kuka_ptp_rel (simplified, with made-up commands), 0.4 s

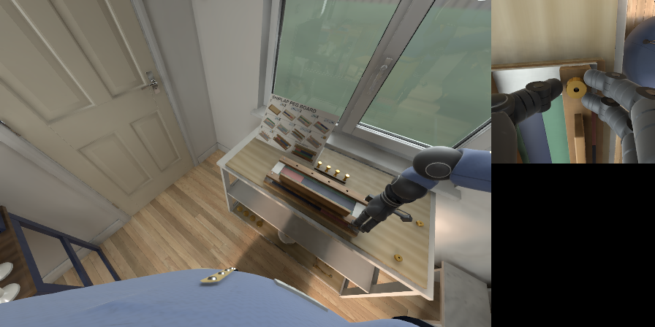R joints 104 68 -126 132 -69 -11 2, 498 -399 832, 0 1 -100, -85 53 0, 23, tips 0 -24 176, 15 22 178, -15 22 178. Torso joints 704. Base. Camera 130 10 1515, 63 15 -76, 23 -97 -1

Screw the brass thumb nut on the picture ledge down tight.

PTP_REL {A1 0.97, A2 -0.99, A3 -1.53, A4 0.14, A5 0.65, A6 -0.06, A7 -41.00}
GRIP(19.9)
SET_thumb({thumb_x 0.0, thumb_y 4.1, thumb_z 0.0})
SET_index({index_x 0.0, index_y -4.5, index_z -0.3})
SET_middle({middle_x 0.0, middle_y -4.5, middle_z -0.1})
